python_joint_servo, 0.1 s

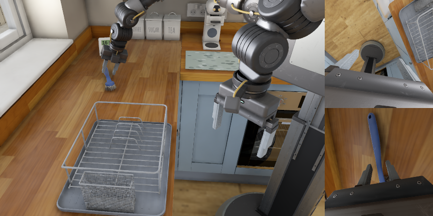R joints -9 98 -27 79 -39 -1 19, 351 -814 53, 24 -31 -92, -86 37 -34, 39. L joints 134 -13 -130 99 -34 35 -155, 456 -40 229, 0 0 -100, 0 -100 0, 110. Torso joints 829. Camera 863 176 613, -53 -62 -58, -76 65 0
right.servo_j([-0.166, 1.714, -0.478, 1.370, -0.677, -0.025, 0.332])
right.gripper.move(0.039)
left.servo_j([2.338, -0.224, -2.265, 1.736, -0.588, 0.609, -2.710])
left.gripper.move(0.110)
torso.move(0.829)

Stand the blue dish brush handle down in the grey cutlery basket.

right.servo_j([-0.192, 1.598, -0.309, 1.289, -0.781, -0.094, 0.208])
left.servo_j([2.339, -0.224, -2.264, 1.738, -0.588, 0.609, -2.710])
